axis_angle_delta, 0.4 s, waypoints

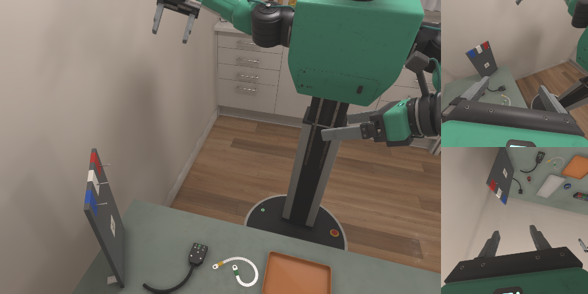R 396 -421 656, 77 8 -63, -34 89 -31, 66. L 522 28 577, -21 -83 -52, -91 36 -19, 110. Camera 1051 -10 924, -70 -29 -65, -39 92 0

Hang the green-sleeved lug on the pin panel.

right position: 5.3 5.8 -12.7; rotation: 0.08 0.93 0.37 17.9; gripper: 6.6
left position: 0.1 0.0 0.0; rotation: -0.75 -0.66 0.01 0.1
